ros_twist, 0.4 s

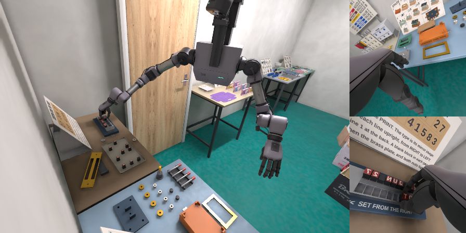R 346 -740 62, 1 0 -100, 70 -72 1, 11, tips 15 28 125, 22 64 126, 5 44 65, -12 43 56, -28 39 52. L 487 386 198, 0 0 -100, -100 0 0, 96, tips 15 12 123, 26 -105 124, 5 -106 125, -16 -106 122, -40 -102 103. Base. Camera 1214 162 795, -81 -29 -51, -38 92 8

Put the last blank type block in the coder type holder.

right_twist: {linear: {x: 0.067, y: 0.138, z: 0.049}, angular: {x: 0.00, y: 0.00, z: 0.00}}
right_gripper: {position: 0.010}
right_thumb: {thumb_x: 0.000, thumb_y: 0.000, thumb_z: 0.000}
right_index: {index_x: 0.000, index_y: -0.004, index_z: 0.000}
right_middle: {middle_x: 0.000, middle_y: 0.001, middle_z: 0.013}
right_ring: {ring_x: 0.000, ring_y: -0.001, ring_z: 0.013}
right_little: {little_x: 0.001, little_y: -0.003, little_z: 0.010}
left_twist: {linear: {x: 0.000, y: 0.000, z: 0.000}, angular: {x: 0.00, y: 0.00, z: 0.00}}
left_gripper: {position: 0.096}
left_thumb: {thumb_x: 0.000, thumb_y: 0.000, thumb_z: 0.000}
left_index: {index_x: 0.000, index_y: 0.000, index_z: 0.000}
left_middle: {middle_x: 0.000, middle_y: 0.000, middle_z: 0.000}
left_ring: {ring_x: 0.000, ring_y: 0.000, ring_z: 0.000}
left_little: {little_x: 0.000, little_y: 0.000, little_z: 0.000}
cmd_vel: {linear: {x: 0.000, y: 0.000}, angular: {z: 0.000}}
